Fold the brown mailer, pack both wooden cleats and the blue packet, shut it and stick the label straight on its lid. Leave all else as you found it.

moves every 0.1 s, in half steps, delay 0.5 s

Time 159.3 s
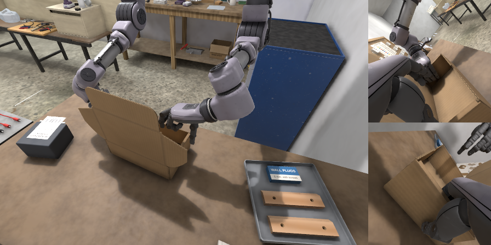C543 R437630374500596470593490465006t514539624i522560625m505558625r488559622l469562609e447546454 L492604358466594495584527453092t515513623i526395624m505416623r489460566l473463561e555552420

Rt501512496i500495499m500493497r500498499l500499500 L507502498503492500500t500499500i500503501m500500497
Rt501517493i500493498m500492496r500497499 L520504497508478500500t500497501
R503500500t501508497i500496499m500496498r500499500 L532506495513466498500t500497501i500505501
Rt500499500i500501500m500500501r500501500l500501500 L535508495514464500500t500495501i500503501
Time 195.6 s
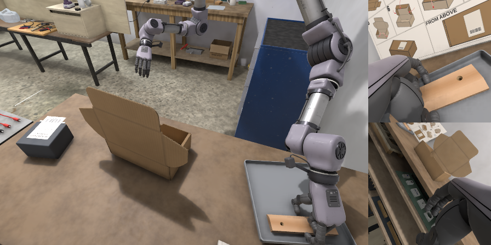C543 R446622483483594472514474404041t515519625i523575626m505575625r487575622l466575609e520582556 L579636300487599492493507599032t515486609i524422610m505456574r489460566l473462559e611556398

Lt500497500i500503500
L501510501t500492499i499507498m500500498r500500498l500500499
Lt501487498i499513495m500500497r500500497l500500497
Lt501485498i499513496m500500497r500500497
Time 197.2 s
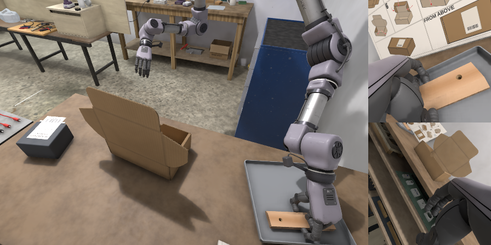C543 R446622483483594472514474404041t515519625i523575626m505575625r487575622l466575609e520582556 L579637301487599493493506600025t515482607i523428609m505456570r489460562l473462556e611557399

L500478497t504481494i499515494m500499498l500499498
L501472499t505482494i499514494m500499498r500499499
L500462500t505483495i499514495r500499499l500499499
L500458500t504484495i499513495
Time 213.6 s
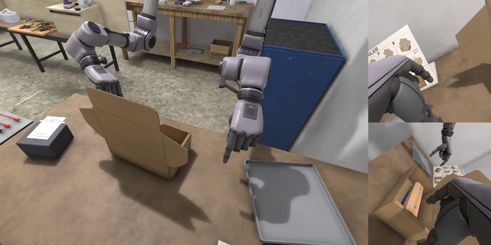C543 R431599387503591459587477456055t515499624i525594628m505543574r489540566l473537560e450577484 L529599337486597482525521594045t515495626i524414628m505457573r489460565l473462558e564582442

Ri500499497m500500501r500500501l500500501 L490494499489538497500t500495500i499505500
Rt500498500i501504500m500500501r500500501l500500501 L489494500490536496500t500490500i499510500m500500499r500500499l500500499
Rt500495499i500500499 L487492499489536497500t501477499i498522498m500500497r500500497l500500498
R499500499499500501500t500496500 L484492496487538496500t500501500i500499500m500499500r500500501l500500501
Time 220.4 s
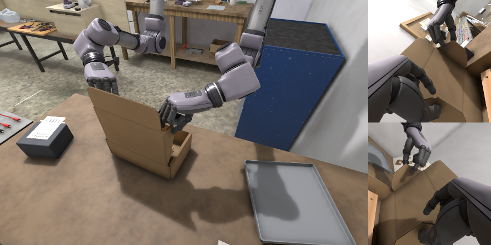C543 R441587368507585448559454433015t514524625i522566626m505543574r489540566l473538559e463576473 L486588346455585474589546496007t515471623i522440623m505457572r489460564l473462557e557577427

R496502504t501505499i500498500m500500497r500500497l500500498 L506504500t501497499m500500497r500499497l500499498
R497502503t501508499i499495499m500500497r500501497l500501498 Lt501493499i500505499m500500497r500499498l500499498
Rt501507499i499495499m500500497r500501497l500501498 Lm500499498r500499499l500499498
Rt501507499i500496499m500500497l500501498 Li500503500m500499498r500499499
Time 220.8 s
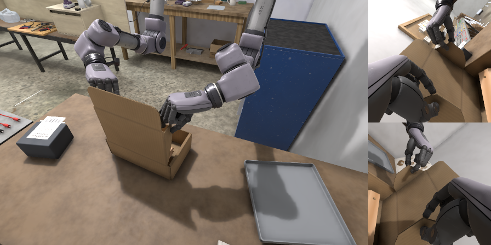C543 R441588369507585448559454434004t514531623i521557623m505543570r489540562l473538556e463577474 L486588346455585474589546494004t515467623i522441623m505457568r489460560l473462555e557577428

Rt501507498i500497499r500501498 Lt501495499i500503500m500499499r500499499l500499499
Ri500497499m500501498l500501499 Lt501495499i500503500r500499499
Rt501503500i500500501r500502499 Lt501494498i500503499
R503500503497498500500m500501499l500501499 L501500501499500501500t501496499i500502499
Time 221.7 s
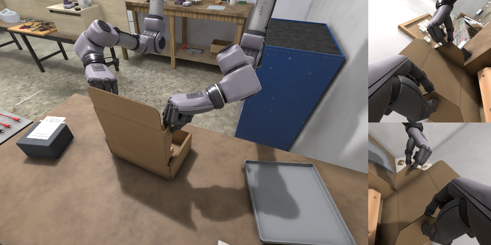C543 R441589369507585448559454434000t515537623i521552623m505544563r488542556l472539551e462577474 L487589346455585474589545494000t515462622i521447623m505455563r488457555l472460551e558577428

R512540537466498495500i499493497 L523538531482502530500t501496499i500503499m500500499r500499499
R511548538466502495500 L523544531484498529500t501495499i500504498
R506548534470504496500 L522546526485496527500t501495498i500505497l500500499
R506550528473506499500 L517548522483494523500t501496499i500503499m500500499
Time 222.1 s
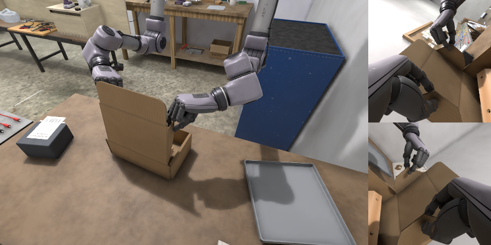C543 R443591374509576436561445443000t514538623i521553624m505545563r488543556l472540551e462580485 L490592351445576467583554487000t515462623i521446624m505455563r488457556l472460551e567580434

R506552525477508500500 L517550519486492517500
R503552523490502499500 L514548517495498509500t502496499i499504499
R502546516500494497500 L510542513501506501500t503498500
R500528508503492497500t504503500i499494498 L504526504504508499500t502501501i500501500m500500501l500500501
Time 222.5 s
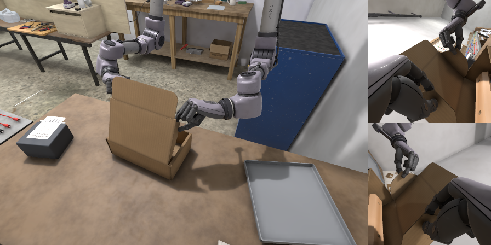C543 R445598381512558419561431460000t513539622i521553624m505545563r488543556l472540551e459582500 L494599357430558459570568477000t515461623i521446624m505455564r488457556l472460552e580582441

Rt504501500i500497499 Li500499500r500501501
R501504501t501500500i500499500 Lt500499500i500501500r500500501
Rt500500499i500500499 L499500501i500501500m500500499r500499500l500500499
Lt500500499i500500499r500499499
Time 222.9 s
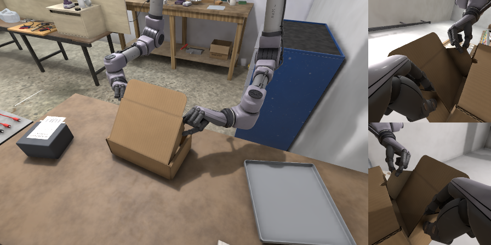C543 R446608386509545411559426468000t513540622i521552623m505545563r488543556l472540551e458582506 L497608361425546452562574474000t514460622i521446624m505455563r488457556l472460551e586581443

R501500501t501501500 L500498503t500498499i500501499
R506494517t501500500i500499500 L510494515t500499500
R511488535t501498500i500502500 L522490529t500501500i500498501
R514486546t501495500i500505500 L529488539t501505500i500495501
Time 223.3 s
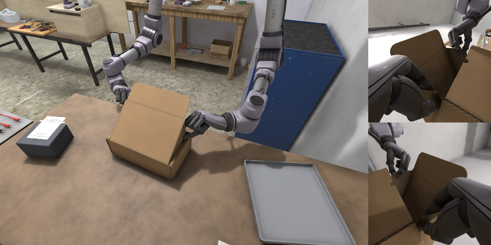C543 R446611387512546412559425469000t512539623i521553624m505545563r488543556l472540551e456581505 L498612362424547455561574473000t514462623i521445624m505455564r488457557l472460552e586581442

R509486545t501497501i500503501m500500502r500499502l500499501 L529484536t501502500i500498501m500500502r500501502l500501501
R498482540t501493502i500507502m500499506r500499505l500499504 L532480525t501506501i500494501m500501506r500502505l500501504
R487480540t502494501i501506501r500497506l500499504 L538482515t501504501i500496501m500502507r500503507l500501505
R478480540500500500500t502492501i501509501m500500506r500498506l500499505 L545480508t501507501i501493500m500501507r500502506l500501505
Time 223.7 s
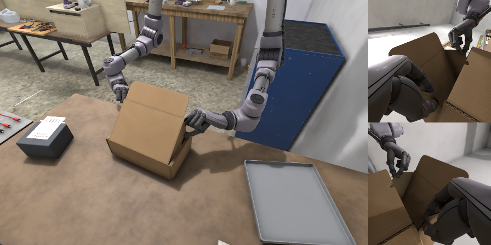C543 R447610389512546412559425469000t512538622i521554624m505545563r488543556l472540551e456581507 L499611364424547455561574473000t513462623i521445624m505455563r488457556l472460551e587581443

R471478542t501498501i500502501m500500506r500499505l500499504 L550478503t501502501i500498500m500500505r500501504l500501504
R471478542t500497501i500503501l500499504 L551478502t500505500i500496500m500499504r500500503l500501503
R472480537t500494500i500505500r500500502 L547480500t500507500i500494500l500500502
R482486524i500507500m500500501 L531488499t500508500i501493500
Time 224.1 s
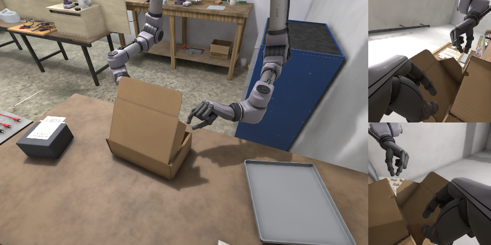C543 R448607399512546412559425469005t513532624i522560625m505544567r488542559l473539553e456580517 L506607370424547455562574473004t514467623i522440625m505456567r488458560l473461553e596580449

L510496501l500500501
R499500499i500502500 L500500500
hold
hold
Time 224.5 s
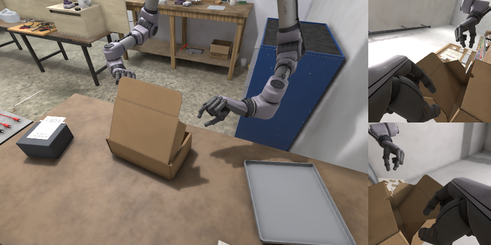C543 R442603407512547412559426469013t515527625i522566626m505544573r489540565l473538559e448576527 L516603371424547455562574473012t515472624i522435625m505456573r489460565l473462558e608575449

hold
R497498494510506490500t500497500i500503500 L497504500516500501500t500503500i500497500
R494496489521510478500t500498500i500501500 L494508497531498502500t500502500i500498500
R494492486524512473500t500495500i500504500 L493508496538498503500t500505500i500495500
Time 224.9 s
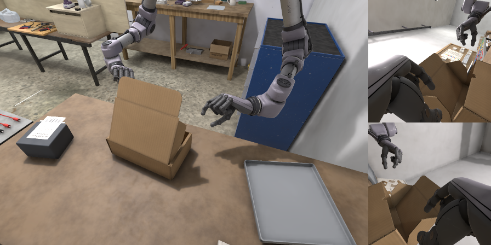C543 R441602409512546412559425469021t515522624i523572626m505544574r489540566l473538559e445574531 L519602371424547455561574473021t515479624i523429625m505456574r489460566l473462559e614573448

R494492486524512473500t500499500i500501500 L496508496537498505500t500501500i500499500
R494492486525512471500t500496500i500504500 L497508497537498505500t500504500i500496500
R494492486525512471500t500499500i500501500 L497506497540498505500t500501500i500499500
R494492486524512473500t500496500i500504500 L497506497538498506500t500505500i500495500
R494492486525510471500t500499500i500501500 L499506499538498506500t500501500i500499500
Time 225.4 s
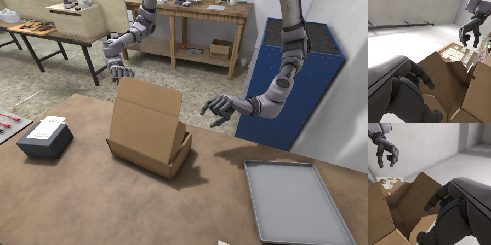C543 R440601408513552415552424461024t515520624i523573626m505544574r489540566l473538559e446574531 L518603371424551460561577482024t515481624i523427625m505456574r489460566l473462560e612573448

R497490486525510471500t500496500i500504500 L499506499537498505500t500504500i500496500
R496492487526512473500t500499500i500501500 L499506499537498505500t500501500i500499500
R497492486525512474500t500496500i500504500 L500506497537498505500t500505500i500496500
R497492486526512473500t500499500i500501500 L500506497538498506500t500501500i500499500
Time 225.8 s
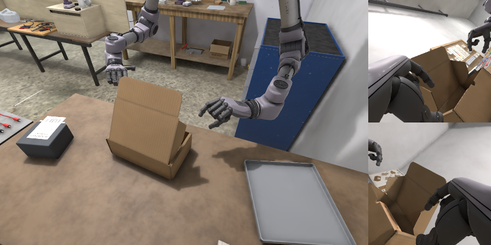C543 R439600406518563424532424444029t515517624i523577626m505544574r489540566l473538559e449576529 L517605371422557475558581505029t515484624i523423625m505456574r489460566l473462560e610574447

R494492486525512471500t500496500i500504500 L499506496538498506500t500504500i500496500
R496494487524512473500t500499500i500501500 L499506499537498505500t500501500i500499500
R496494487524512473500t500495500i500504500 L499506499537498505500t500504500i500496500
R497494489525512471500t500498500i500501500 L499508499537496505500t500502500i500499500
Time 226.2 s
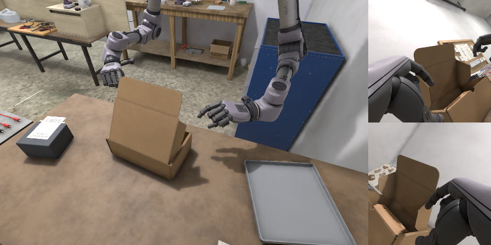C543 R438599403527571435512431429033t515514624i523580626m505544574r489540566l473538559e454578525 L517606371420559490554579528034t515487624i524420625m505456574r489460566l473462560e609575447

R496494487526512473500t500495500i500504500 L497508497537498505500t500505500i500496500
R496496490525512474500t500498500i500502500 L497508497537498505500t500502500i500498500
R497494489524512473500t501495500i501505500 L499508496538498503500t501504500i501495500
R496496490525512471500t500498500i500502500 L499510496538498503500t500502500i500498500
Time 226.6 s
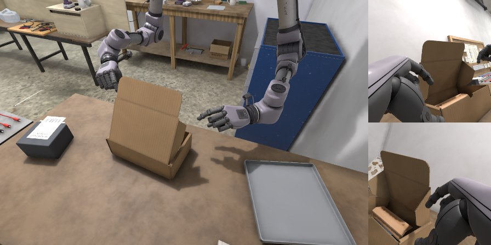C543 R438598401537576446493444417038t514511624i524583626m505544574r489540566l473538559e457580519 L517607371417556505551570550039t514491624i524417625m505456574r489460566l473462560e608576446

R496496490524512473500t500495500i500505500 L497508497538500503500t500505500i500496500
R496496490522512471500t500497500i500502500 L497508497538500503500t500502500i500498500
R496496490522512471500t500495500i500505500 L500510497538500503500t500505500i500495500
R494498492522512471500t501493500i501507500 L500510497538500503500t501507500i501493500
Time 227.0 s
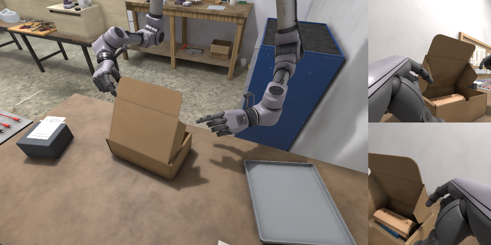C543 R437596399548576456476463410044t514506624i524586626m505544574r489540566l473538559e458581512 L516608371415549518547556568045t514495624i524413626m505456574r489460566l473462560e605576446

R493498490522512471500t500490500i501510500 L497510497537500505500t500509500i501491500
R493498490522512471500t500490499i501510499 L497514497537498505500t500510498i501491499
R493496490522512471500t500493499 L493526496538498506500i501494499
R493494490521512470500 L490534496535498506500
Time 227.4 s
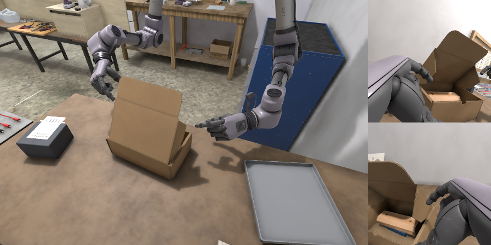C543 R437595397560571464462485409050t515502624i524591626m505544574r489540566l473538559e457581506 L516610371414540531546536581051t515498625i525409626m505456574r489460566l473462560e603577445

R490494487521510470500 L491524497521498504500
R490494485523510470500
R493492482523510470500 L501502499
R494490480523508470500
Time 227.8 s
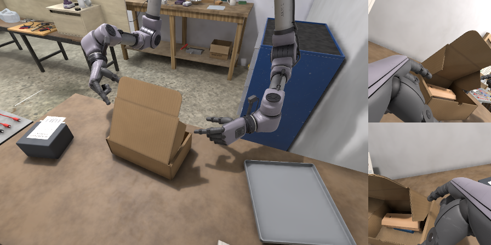C543 R436595395572562469453510412067t515491624i526602625m505544574r489540566l473538559e454581501 L515612371412527540544513589066t515508624i526398625m505456574r489460566l473462560e601578443

R494490477522508471500
R494488475522508471500
R498486470523508470500
R498486468523508470500
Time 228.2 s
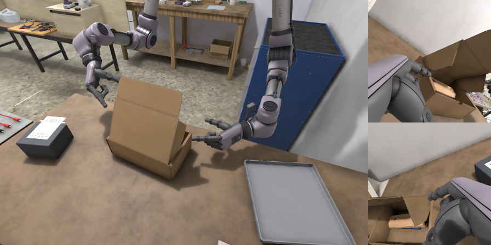C543 R435593393582550472451534419071t515488623i526603625m505544574r489540566l473538559e449579496 L514616371411517543543500590071t515512623i526395625m505456574r489460566l473462560e597579441

R499486463525510471500
R501484462524510473500
R505482457522510471500
R506484459521510473500
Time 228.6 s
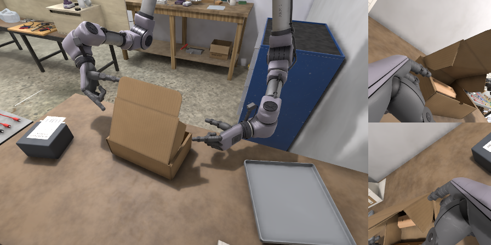C543 R434590388590535473457557430071t515488623i526603625m505544574r489540566l473538559e445576487 L514616371411517542543500590071t515512623i526395625m505456574r489460566l473462560e597579441

R504490473515506484500
hold
hold
R501500501500500500500
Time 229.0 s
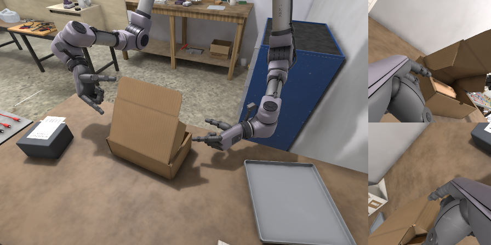C543 R434587382593522472465574442071t515488623i526603625m505544574r489540566l473538559e443572477 L514616370411517542543500590071t515512623i526395625m505456574r489460566l473462560e597579441

hold
hold
hold
hold
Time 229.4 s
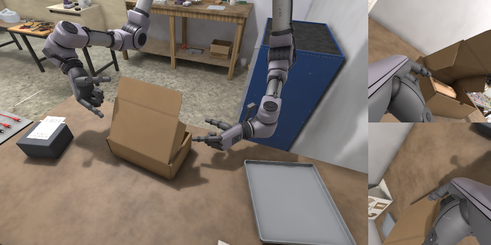C543 R435584375594511469475585454071t515488623i526603625m505544574r489540566l473538559e442569470 L514616370411517542543500590071t515512623i526395625m505456574r489460566l473462560e597579441

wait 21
L482500507
L465502513
L454504519
R503500497 L459504516
R527500487 L476508510
R546502478496500501500 L492512503
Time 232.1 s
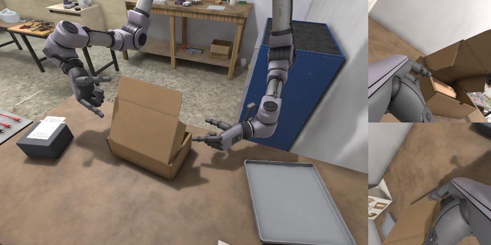C543 R435584375594511469475585454071t515488623i526603625m505544574r489540566l473538559e442569470 L514617371411518542543500590071t515512623i526395625m505456574r489460566l473462560e597579441

R551508485490498507500 L503512500
R540514499483496514500 L503514500
R526520516476494519500
R522524526474494522500
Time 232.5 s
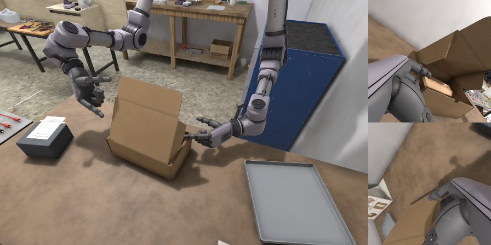C543 R435584374594511469475585454071t515488623i526603625m505544574r489540566l473538559e442569470 L505617374411517542543500590071t515512623i526395625m505456574r489460566l473462560e590581444

R516526532471494525500
R515524531469492523500 L503510503
R512524525472494520500 Li500499500
R509522520478496517500
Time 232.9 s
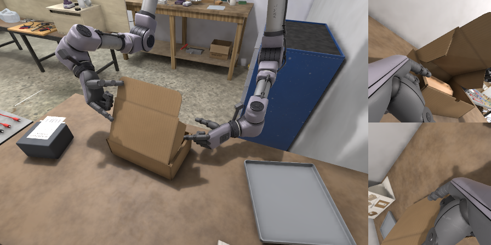C543 R444586372594515470470579446071t515488623i526603625m505544574r489540566l473538559e451572469 L504619374411517542543501590071t515512623i526396625m505456574r489460566l473462560e589581444

R506524514482496516500t497501500
R504526510483498514500t495502500
R504528507487498510500
R501526504489498509500t492505501
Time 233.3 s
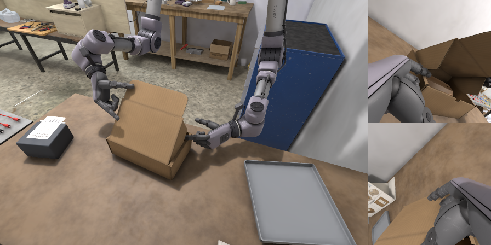C543 R448591378592525471462560430071t516487623i526603625m505544574r489540566l473538559e457577478 L504619374411517542543502590071t515512623i526395625m505456574r489460566l473462560e589581444

R499526501490500507500t491505501 Li500498499
R499526499492500506500t490506501
R497524497493500504500t490507501 Li500497499
R494520494493500504500t490507501
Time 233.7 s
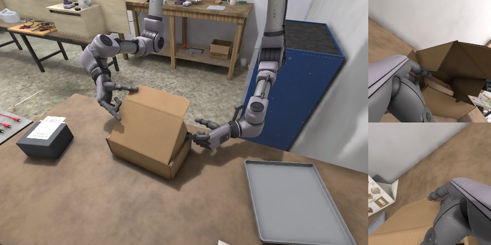C543 R449596380590531469458546422074t520485622i526603625m505544574r489540566l473538559e460579484 L504619374411517542543502590071t515512623i526396625m505456574r489460566l473462560e589581444

R494520494t492507501
R494520492496500504500 L503510503504500499500
R494518492t493506500
R494516492t494505500 Li500498499
